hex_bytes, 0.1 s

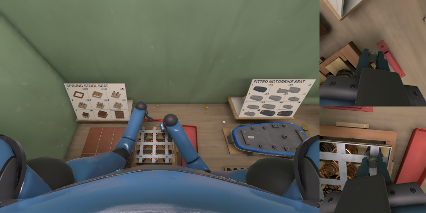R 46 788 304, -5 98 17, 97 0 26, 20. L -146 855 419, -12 99 12, 71 0 71, 21. Base. Head 0 58. Camera 947, 0 85 53, 100 0 0

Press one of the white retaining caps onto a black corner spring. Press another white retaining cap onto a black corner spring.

7F17FC828800800800FFF800800800800800800FFF800800800800800
